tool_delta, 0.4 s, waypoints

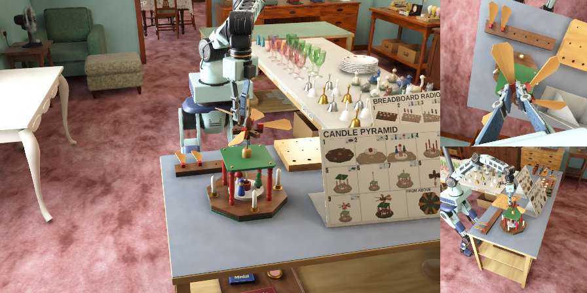R 53 494 1202, -1 100 -2, 76 3 65, 13. Base. Camera 794, -1 45 89, 100 2 0

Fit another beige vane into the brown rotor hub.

R500501509501500500493
